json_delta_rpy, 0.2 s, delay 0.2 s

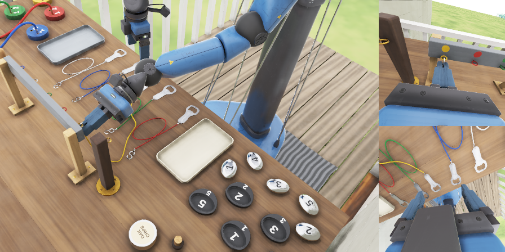R 531 -5 122, 0 0 -100, 0 -100 0, 94. L 780 254 136, 91 28 -31, 30 -95 0, 3. Camera 840 829 833, -34 -53 -78, -89 46 8

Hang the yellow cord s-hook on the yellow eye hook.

{"left": {"grip": 0.24}}
